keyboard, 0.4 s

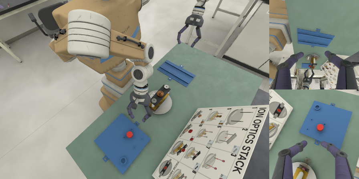R -12 569 195, -10 88 -47, -93 9 36, 39, tips 0 -28 146, 0 27 147. L 284 492 624, -23 86 -45, 89 0 -45, 60, tips 0 39 146, 0 -38 146. Base. Camera 663, -4 85 53, 100 5 0

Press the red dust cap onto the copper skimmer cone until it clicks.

R> a37 f32 s50 k5 q8 j6 x1
